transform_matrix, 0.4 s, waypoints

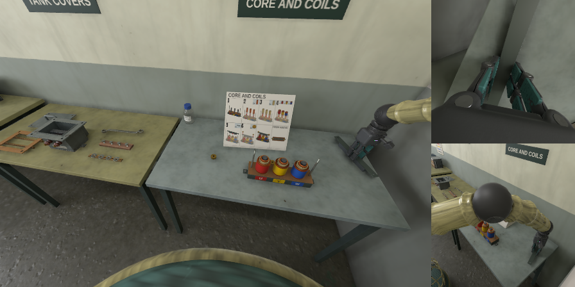R 817 -559 30, 0 1 -100, -29 96 1, 26. Base. Camera 133 13 641, 72 13 -69, 18 -98 0
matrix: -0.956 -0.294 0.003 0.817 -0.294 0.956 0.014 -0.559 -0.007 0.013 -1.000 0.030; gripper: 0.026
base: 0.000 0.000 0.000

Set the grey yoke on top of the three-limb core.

matrix: -0.913 -0.407 0.002 0.801 -0.407 0.913 0.013 -0.524 -0.007 0.011 -1.000 0.102; gripper: 0.016
